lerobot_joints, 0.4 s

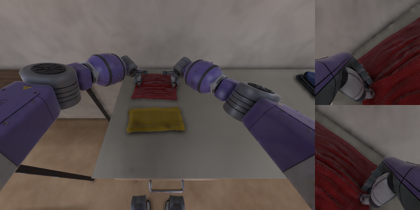R joints 97 16 -75 50 42 -53 46, 719 -104 798, 1 0 -100, 100 -4 1, 7, tips 15 33 125, 21 54 126, 4 56 125, -12 52 122. L joints 108 16 -104 46 67 -39 45, 728 122 798, 1 0 -100, -100 4 -1, 9, tips 15 -34 125, 21 -60 126, 4 -57 126, -13 -59 121. Torso joints 390. Base. Head 0 52. Camera 174 0 1263, 62 0 -78, 0 -100 0
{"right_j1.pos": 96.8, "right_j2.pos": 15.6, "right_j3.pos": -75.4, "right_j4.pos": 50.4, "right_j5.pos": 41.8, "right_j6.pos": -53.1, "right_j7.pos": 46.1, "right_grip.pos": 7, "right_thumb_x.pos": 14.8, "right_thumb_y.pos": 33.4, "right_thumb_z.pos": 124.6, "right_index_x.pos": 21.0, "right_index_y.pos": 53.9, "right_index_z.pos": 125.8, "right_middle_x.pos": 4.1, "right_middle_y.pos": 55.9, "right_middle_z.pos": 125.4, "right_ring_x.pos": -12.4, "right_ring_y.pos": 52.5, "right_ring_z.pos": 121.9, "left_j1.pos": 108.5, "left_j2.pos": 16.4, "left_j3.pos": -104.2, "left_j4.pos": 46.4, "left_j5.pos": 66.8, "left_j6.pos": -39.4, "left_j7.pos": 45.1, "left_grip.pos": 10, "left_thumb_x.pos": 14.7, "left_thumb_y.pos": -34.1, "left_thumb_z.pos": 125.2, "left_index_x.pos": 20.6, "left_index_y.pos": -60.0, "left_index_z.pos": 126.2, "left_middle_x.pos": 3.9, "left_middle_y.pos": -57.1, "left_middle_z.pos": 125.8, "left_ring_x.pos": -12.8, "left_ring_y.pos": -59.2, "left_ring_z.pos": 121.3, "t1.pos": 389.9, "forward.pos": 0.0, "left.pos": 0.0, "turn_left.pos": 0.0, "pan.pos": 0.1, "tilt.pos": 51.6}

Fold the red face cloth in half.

{"right_j1.pos": 96.7, "right_j2.pos": 15.4, "right_j3.pos": -75.4, "right_j4.pos": 49.9, "right_j5.pos": 41.8, "right_j6.pos": -52.8, "right_j7.pos": 46.0, "right_grip.pos": 0, "right_thumb_x.pos": 14.9, "right_thumb_y.pos": 36.4, "right_thumb_z.pos": 124.0, "right_index_x.pos": 21.1, "right_index_y.pos": 46.3, "right_index_z.pos": 125.0, "right_middle_x.pos": 4.1, "right_middle_y.pos": 47.4, "right_middle_z.pos": 124.8, "right_ring_x.pos": -12.4, "right_ring_y.pos": 46.5, "right_ring_z.pos": 121.9, "left_j1.pos": 108.1, "left_j2.pos": 16.1, "left_j3.pos": -104.2, "left_j4.pos": 45.7, "left_j5.pos": 67.1, "left_j6.pos": -39.3, "left_j7.pos": 44.7, "left_grip.pos": 0, "left_thumb_x.pos": 14.7, "left_thumb_y.pos": -38.0, "left_thumb_z.pos": 124.3, "left_index_x.pos": 20.8, "left_index_y.pos": -55.1, "left_index_z.pos": 125.3, "left_middle_x.pos": 3.9, "left_middle_y.pos": -49.2, "left_middle_z.pos": 125.7, "left_ring_x.pos": -12.8, "left_ring_y.pos": -51.5, "left_ring_z.pos": 121.4, "t1.pos": 389.7, "forward.pos": -0.2, "left.pos": 0.0, "turn_left.pos": 0.0, "pan.pos": 0.1, "tilt.pos": 51.6}
